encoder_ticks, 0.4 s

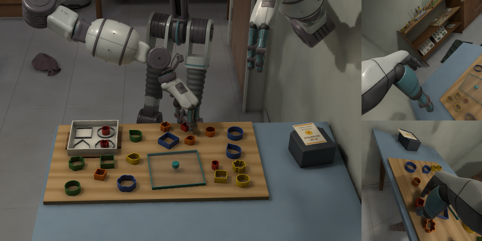R joints 85 20 -110 111 -147 47 -125, 481 180 827, 0 -1 -100, 53 85 -1, 21, tips 21 29 153, 23 87 155, 8 54 93. L joints 66 48 -12 101 51 -103 17, 714 441 1279, 0 0 -100, -100 0 0, 119, tips 21 13 152, 30 -130 154, 6 -130 154. Torso joints 539. Base. Camera 2160 613 2077, -79 -21 -58, -27 96 1
3014,2280,799,3307,370,2587,628,21,21,29,153,23,87,155,8,54,93,2798,2594,1910,3200,2628,872,2241,119,21,13,152,30,-130,154,6,-130,154,539,0,0,2048

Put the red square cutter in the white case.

3012,2280,799,3306,368,2587,629,13,21,35,153,23,81,155,8,54,92,2798,2594,1910,3199,2628,872,2241,119,21,13,152,30,-130,154,6,-130,154,539,0,0,2048
